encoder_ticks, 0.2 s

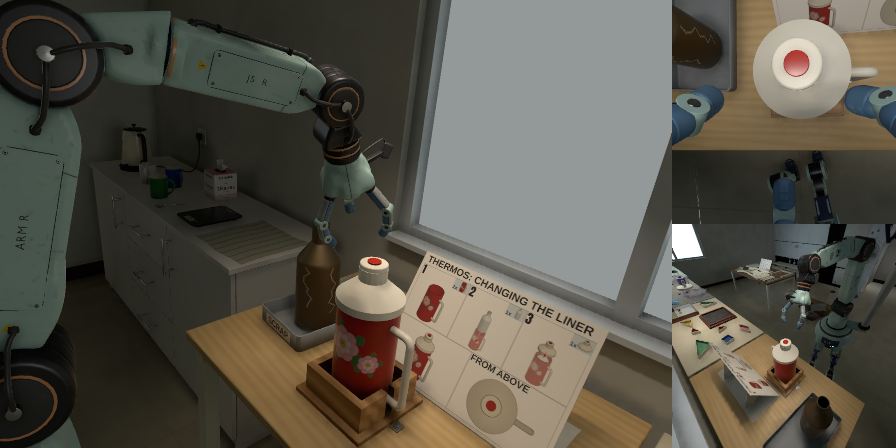R joints 29 -3 96 18 58 107, 450 -183 417, 41 -1 -91, -72 -62 -31, 89, tips 0 -52 146, 46 26 147, -45 26 147. Torso joints 228. Camera -229 -529 700, 82 46 -35, 52 -85 7
2382,2018,3136,2254,2707,3263,89,0,-52,146,46,26,147,-45,26,147,228

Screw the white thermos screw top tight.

2416,1946,3233,2347,2635,3125,89,0,-52,146,46,26,147,-45,26,147,228
